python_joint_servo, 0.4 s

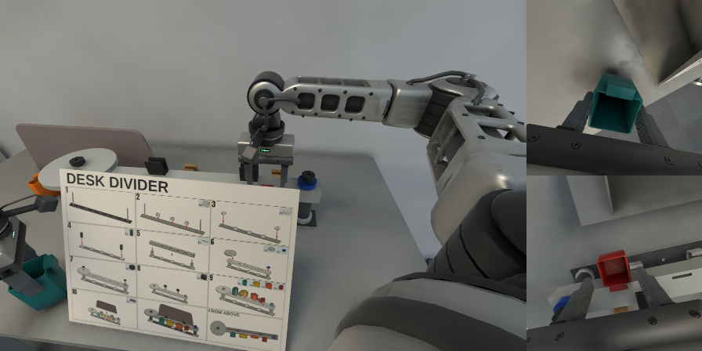R joints 88 69 -87 110 -90 91 -92, 405 -317 913, 0 0 -100, 72 69 0, 64. L joints 89 19 -107 60 -82 75 -54, 566 141 828, 0 1 -100, -100 6 0, 58. Torso joints 364. Base. Head -40 38. Camera 106 -56 1250, 60 -51 -62, -64 -76 0
right.servo_j([1.544, 1.200, -1.527, 1.924, -1.573, 1.592, -1.609])
right.gripper.move(0.064)
left.servo_j([1.558, 0.333, -1.863, 1.041, -1.436, 1.312, -0.938])
left.gripper.move(0.058)
torso.move(0.364)
base.move(0.000, 0.000, 0.000)
head.move(-0.700, 0.664)

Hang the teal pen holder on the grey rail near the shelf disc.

left.servo_j([1.611, 0.351, -1.843, 1.072, -1.418, 1.366, -0.930])
left.gripper.move(0.054)
